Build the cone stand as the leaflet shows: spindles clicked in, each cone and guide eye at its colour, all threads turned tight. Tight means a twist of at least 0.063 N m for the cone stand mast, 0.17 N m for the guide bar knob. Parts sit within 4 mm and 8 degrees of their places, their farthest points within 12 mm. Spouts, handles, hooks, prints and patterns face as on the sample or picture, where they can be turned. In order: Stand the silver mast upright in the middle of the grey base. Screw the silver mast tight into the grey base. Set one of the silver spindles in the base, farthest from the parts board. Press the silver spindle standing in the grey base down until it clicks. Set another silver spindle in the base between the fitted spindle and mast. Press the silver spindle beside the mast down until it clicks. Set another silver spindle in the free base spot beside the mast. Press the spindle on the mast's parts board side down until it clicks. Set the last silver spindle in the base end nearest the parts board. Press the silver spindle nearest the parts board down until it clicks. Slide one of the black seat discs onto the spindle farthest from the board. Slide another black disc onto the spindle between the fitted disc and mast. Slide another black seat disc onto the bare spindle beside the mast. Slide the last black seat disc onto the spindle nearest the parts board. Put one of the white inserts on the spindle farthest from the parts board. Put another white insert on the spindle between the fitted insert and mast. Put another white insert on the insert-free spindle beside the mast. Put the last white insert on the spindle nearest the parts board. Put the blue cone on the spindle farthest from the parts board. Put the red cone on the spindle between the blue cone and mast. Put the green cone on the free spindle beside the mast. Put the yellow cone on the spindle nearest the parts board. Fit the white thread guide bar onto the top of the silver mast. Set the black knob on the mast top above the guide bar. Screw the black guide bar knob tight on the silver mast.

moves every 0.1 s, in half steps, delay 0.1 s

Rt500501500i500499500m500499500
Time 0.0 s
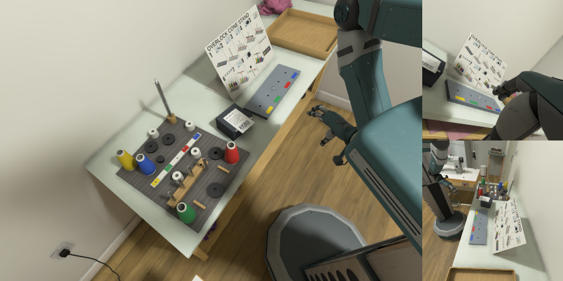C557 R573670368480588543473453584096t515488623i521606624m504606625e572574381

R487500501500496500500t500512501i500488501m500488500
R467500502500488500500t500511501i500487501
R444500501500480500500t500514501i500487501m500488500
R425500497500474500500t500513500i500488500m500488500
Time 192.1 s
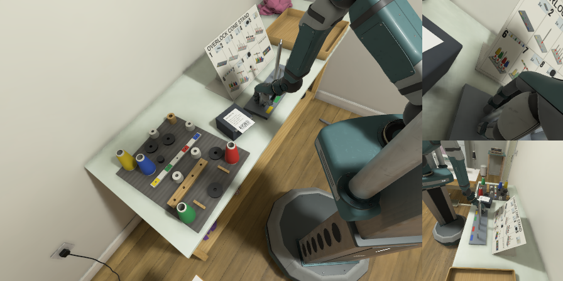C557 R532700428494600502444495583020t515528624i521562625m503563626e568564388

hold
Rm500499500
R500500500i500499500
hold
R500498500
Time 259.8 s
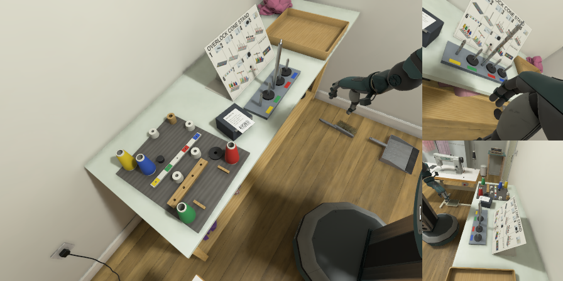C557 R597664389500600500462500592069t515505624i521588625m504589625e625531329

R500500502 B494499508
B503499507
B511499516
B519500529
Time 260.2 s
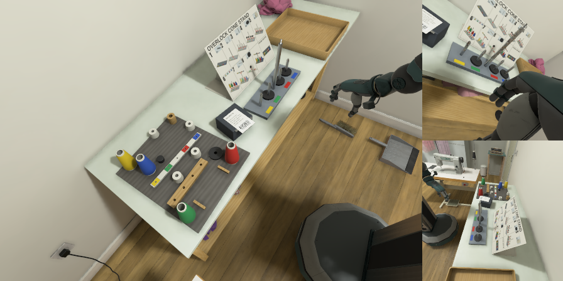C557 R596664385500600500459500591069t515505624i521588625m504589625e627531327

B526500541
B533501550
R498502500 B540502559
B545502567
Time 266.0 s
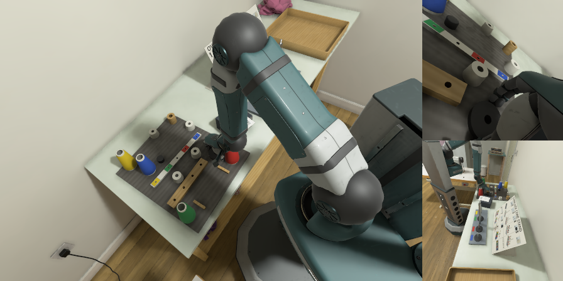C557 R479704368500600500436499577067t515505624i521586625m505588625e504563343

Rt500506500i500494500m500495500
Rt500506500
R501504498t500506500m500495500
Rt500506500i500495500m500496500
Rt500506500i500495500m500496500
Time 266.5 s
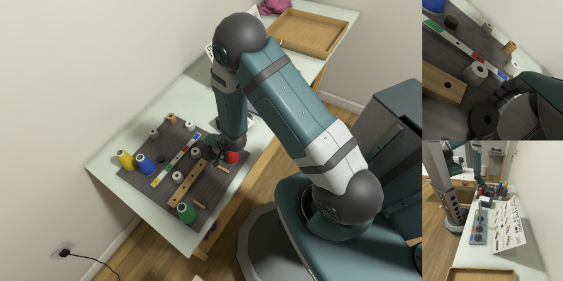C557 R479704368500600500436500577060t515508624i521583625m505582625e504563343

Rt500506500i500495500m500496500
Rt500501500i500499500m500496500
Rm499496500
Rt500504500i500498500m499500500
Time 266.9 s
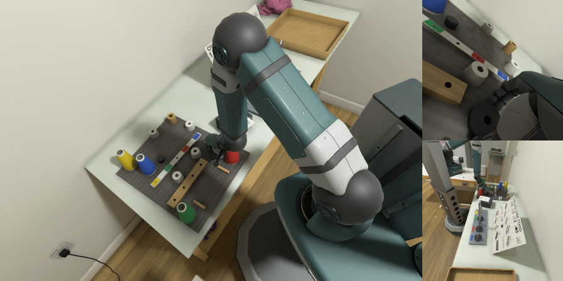C557 R479704368500600500436500577056t515509624i521583625m505578625e504563343

Rm500501500
hold
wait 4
E494499
E477495
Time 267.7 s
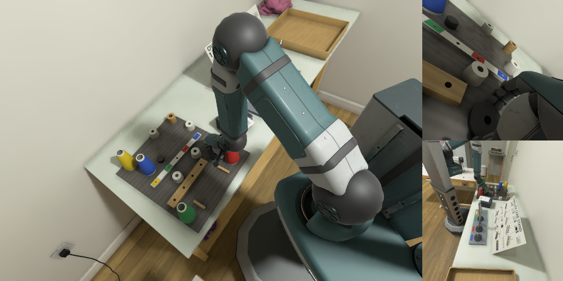C557 R479704367500600500436500577056t515509624i521583625m504579625e504563343

E450490
E419484
E390478
E366473
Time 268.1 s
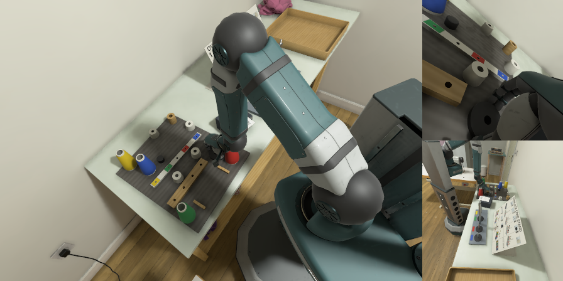C557 R479704367500600500436500577056t515509624i521583625m504579625e504563343

E349469
E340467
E338467
E345469
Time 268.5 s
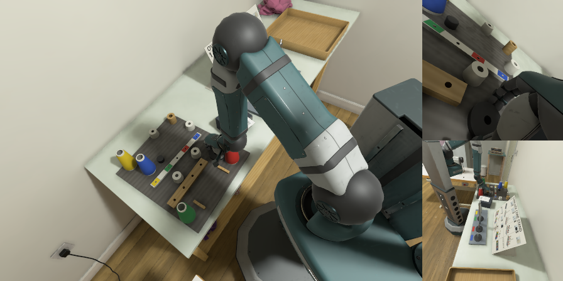C557 R479704367500600500436500577056t515509624i521583625m504579625e504563343

E359472
E381476
E409482
E441488
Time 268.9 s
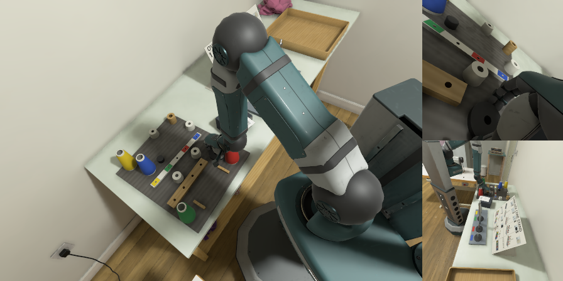C557 R479704367500600500436500577056t515509624i521583625m504579625e504563343

hold
hold
hold
hold
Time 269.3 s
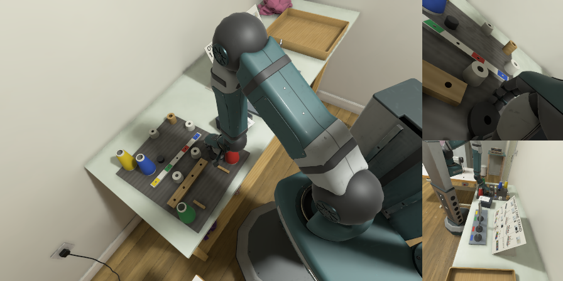C557 R479704367500600500436500577056t515509624i521583625m504579625e504563343

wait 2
R500502500
R502484501
R502460504
R505434513500502500500i500498500m500498500
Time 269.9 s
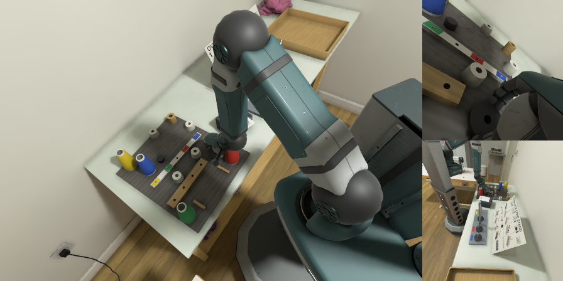C557 R479701368500600500436500577054t515511624i521581625m504580625e505562343

R508418524500506500500m500497500
R514414543500510500500
R522420561500514500500t499503500
R530430576500518500500
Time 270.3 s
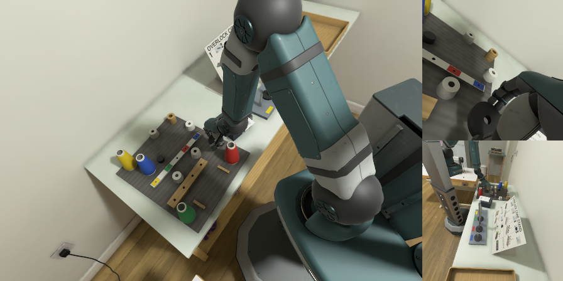C557 R481687373500600500440500580053t515511624i521580625m504579625e514548335

R539442585500518500500
R547454590500520500500
R555462590500520500500
R563472589500522500500
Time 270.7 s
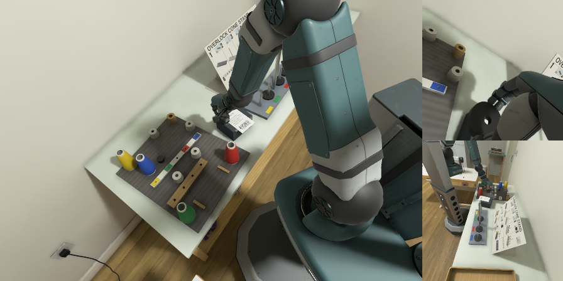C557 R490673393500600500453500588053t514511624i521580625m504579625e525542333

R570478586500522500500
R575480582501520498500
R581484577501520498500
R588490570502522501500
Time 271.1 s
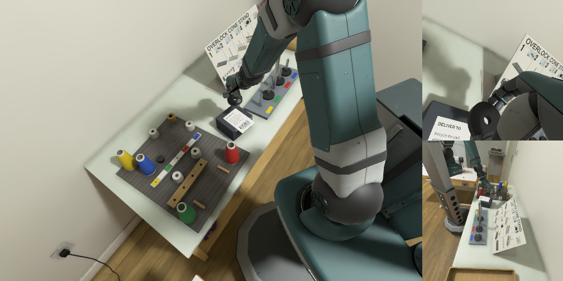C557 R504668411500600500468500595053t514511624i521580625m504579625e532542337

R591494565502522501500
R590506556501520498500
R585520549501518498500
R568534535501514498500
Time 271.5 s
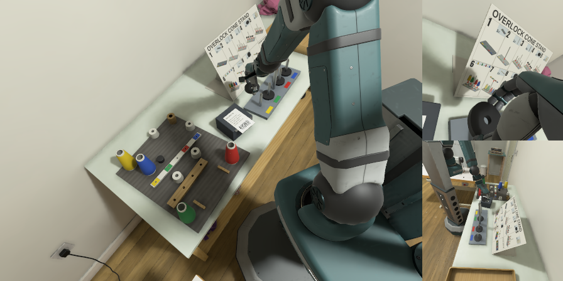C557 R523668424500600500483500599053t514511624i521580625m504579625e540545342

R549544521500510500500
R528546512
R513538506503502499500
R504522501
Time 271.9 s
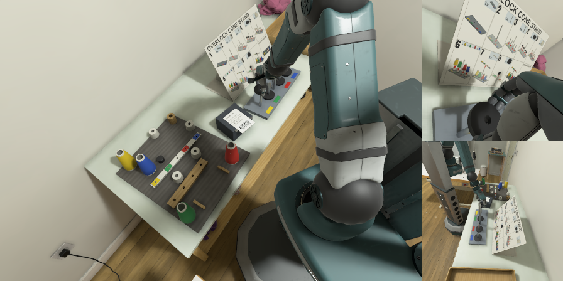C557 R531677429500600500490500599053t514511624i521580625m504579625e543551350

R503508499t501503500
hold
hold
hold
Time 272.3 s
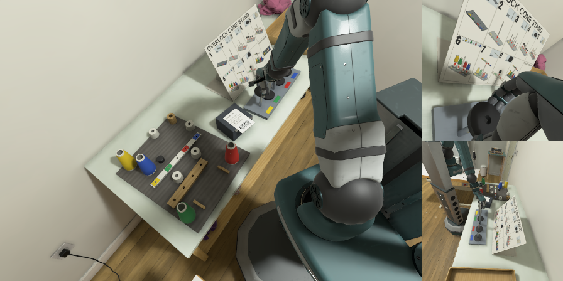C557 R532679429500600501490499599053t515511624i521580625m504579625e543553351

hold
R501500498499502502500
R500502500501504503500
R500502500501504503500
R500502500501504503500
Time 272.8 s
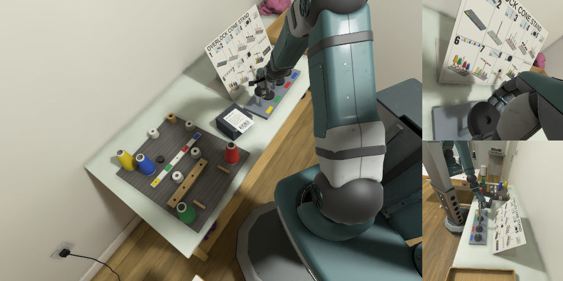C557 R532679429499600501491499600053t515511624i521580625m504579625e543553352

R500502500501504503500
R501504498501504503500
R501506498501504503500
R502510501501504503500
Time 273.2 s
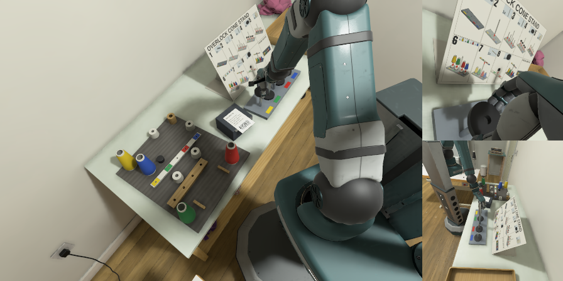C557 R532680429497600501494499600053t515511624i521580625m504579625e544554352

R502516501
R500522500
R500532500
R500542500
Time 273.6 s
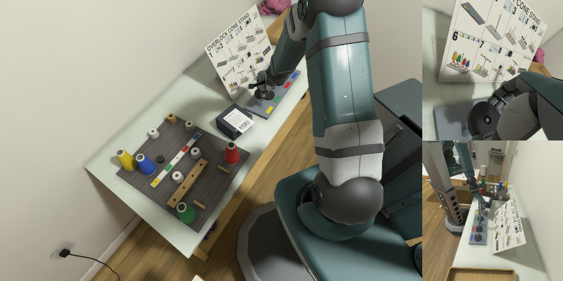C557 R532684429496600502496498600053t515511624i521580625m504579625e544556354

R500546500
R500548500
R500548500
R500546500
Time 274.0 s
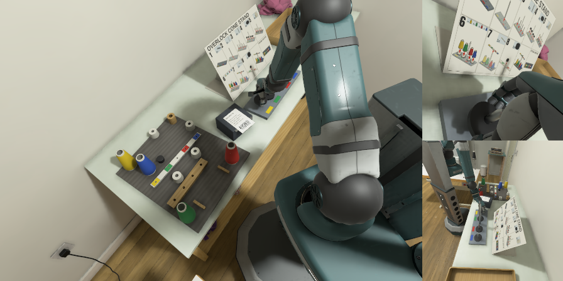C557 R532694429496600501496498600053t515511624i521580625m504579625e543563359

R500538500
R499528497t499502500
R501514498t500501500m500499500
R500504500t500499500i500501500m500501500
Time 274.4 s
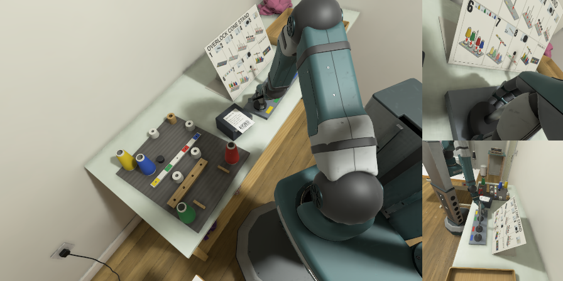C557 R532702428496600501496498600053t515511624i521580625m504579625e543569363

Rt500497500i500504500m500504500
Rt500495500i500506500m500506500
Rt500489500i500510500m500514500
Rt500488500i500508500m500514500
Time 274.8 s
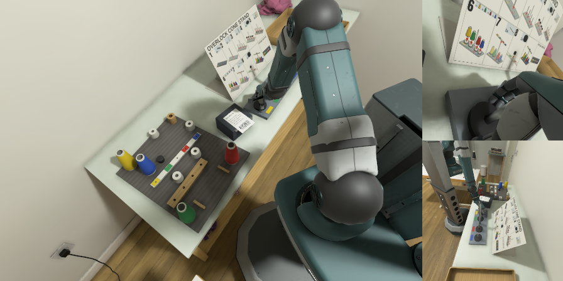C557 R532702429496600502496498600061t515508624i521585625m504583625e543570363

Rt500493500m500513499
Rt501500500m500505499
Rt500503500m500498500
Rt500503500m500495500
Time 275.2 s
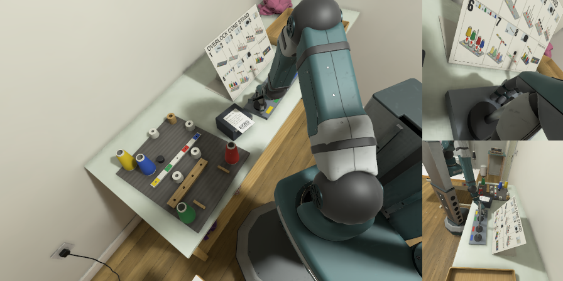C557 R532702429496600502496498600079t515499624i521591625m504597625e543570363

hold
Rm500498500
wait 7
R502500501
hold
